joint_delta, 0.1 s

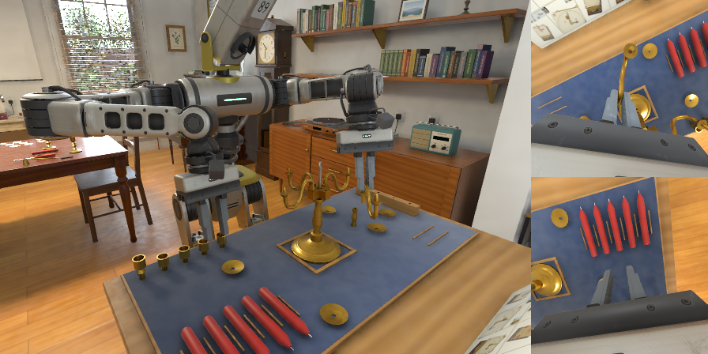R joints 94 57 -95 109 -96 82 50, 457 -243 1013, 18 0 -98, 5 -100 0, 25. L joints 98 26 -93 84 -92 79 23, 545 83 1063, 25 -9 -96, -58 -81 -7, 9. Torso joints 464. Base. Camera 941 -453 1316, -78 52 -35, 56 83 -1

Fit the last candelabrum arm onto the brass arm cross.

L535508503592507552769492 B500500500
